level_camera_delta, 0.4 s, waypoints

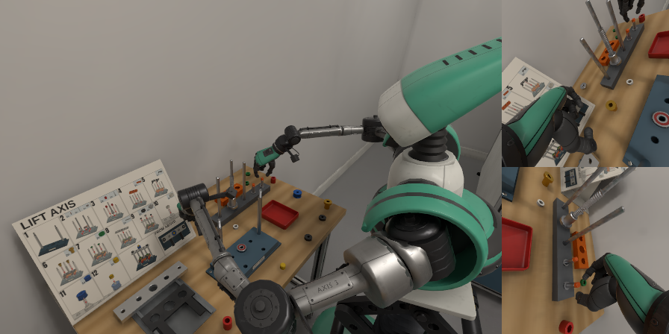R 58 650 1022, -5 96 27, -97 1 -23, 15, tips 15 26 124, 15 68 126, 6 43 74, -10 40 66, -21 39 60. L -154 617 666, 0 100 0, 31 0 -95, 27, tips 16 -18 106, 16 -76 107, 6 -44 74, -10 -41 66, -21 -39 60. Base. Camera 1498, 1 51 86, 100 -1 0

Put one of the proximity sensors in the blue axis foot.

R499522497499500500487t500508500i501488500m500500499r500500500l500500500 L501500500500500500501t500500500i500500500m500500500r500500499l500500500 B500500500
